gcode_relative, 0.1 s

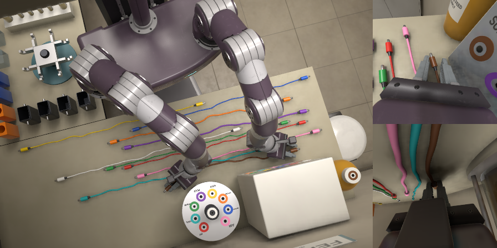R 453 -148 18, 21 -64 -74, 95 32 -1, 14. L 525 341 25, 44 64 -63, 83 -56 0, 30. Base. Camera 438 -78 1343, -13 6 -99, 41 91 0

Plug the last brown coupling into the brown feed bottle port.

T1 G91 G1 X0.0 Y0.0 Z0.0 A0.0 B0.0 C0.0 S0.0
T2 G91 G1 X0.5 Y0.6 Z-1.4
